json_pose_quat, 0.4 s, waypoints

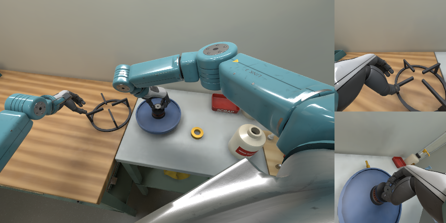R 505 -199 95, 0 0 -100, -14 -99 0, 18, tips 18 30 124, 23 64 125, 5 62 124. L 634 88 113, 2 -42 -91, -100 -4 0, 37, tips 15 -21 124, 21 -72 125, 4 -73 125. Base. Head -28 52. Camera 107 -34 607, 54 -29 -79, -47 -88 0
{"right": {"position": [0.505, -0.199, 0.095], "rotation": [0.002, 0.997, -0.073, 0.000], "gripper": 0.018, "thumb": [0.018, 0.030, 0.124], "index": [0.023, 0.064, 0.125], "middle": [0.005, 0.062, 0.124]}, "left": {"position": [0.634, 0.088, 0.113], "rotation": [0.150, 0.705, -0.675, 0.157], "gripper": 0.037, "thumb": [0.015, -0.021, 0.124], "index": [0.021, -0.072, 0.125], "middle": [0.004, -0.073, 0.125]}, "base": [0.000, 0.000, 0.000], "head": [-0.487, 0.908]}

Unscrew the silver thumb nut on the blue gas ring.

{"right": {"position": [0.506, -0.202, 0.095], "rotation": [0.001, 0.986, 0.169, -0.002], "gripper": 0.002, "thumb": [0.017, 0.057, 0.113], "index": [0.022, 0.050, 0.121], "middle": [0.005, 0.053, 0.120]}, "left": {"position": [0.634, 0.087, 0.113], "gripper": 0.036, "thumb": [0.015, -0.020, 0.124]}}
